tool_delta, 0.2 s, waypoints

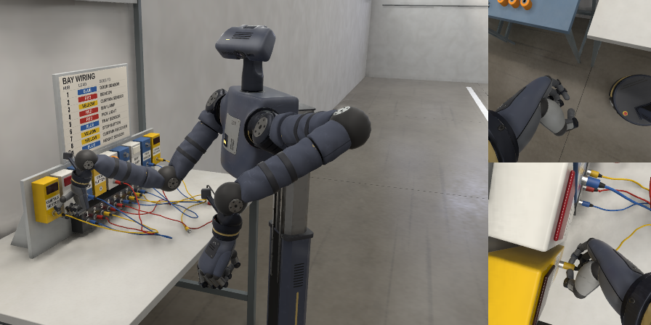R -612 660 1517, -63 63 -45, 29 73 62, 3, tips 15 34 106, 18 59 108, 7 46 62, -10 43 56, -22 42 51. L -32 594 1017, 38 84 38, 74 -53 42, 10, tips 17 -29 107, 17 -65 108, 7 -43 74, -10 -40 66, -21 -39 59. Base. Camera 803, 1 29 96, 100 -2 0

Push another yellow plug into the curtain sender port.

R499500500500500500504t501496500i500502499m500500500r500500500l500500500 L501499500500500500501t500501499i500500500m500499500r500500500l500500500 B500500500
